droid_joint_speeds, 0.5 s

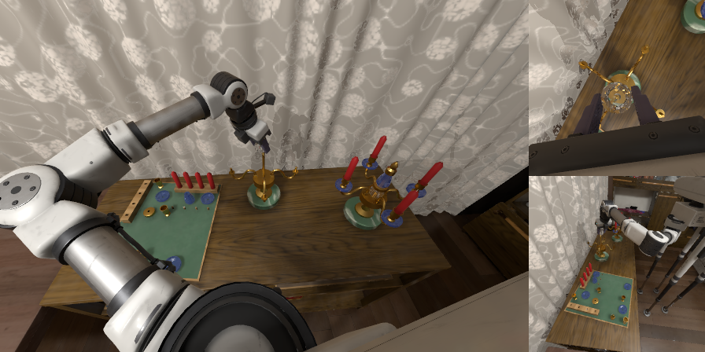R joints -48 101 78 111 77 73 -5, 724 -157 1061, 20 -37 -91, -88 -48 0, 43. Torso joints 653. Base. Camera 247 -23 1445, 66 -20 -73, -29 -96 0

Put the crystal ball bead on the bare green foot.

[0.05, 0.00, 0.02, -0.04, 0.02, -0.01, -0.01, 0.65, 0.000, 0.000, 0.000, 0.000]
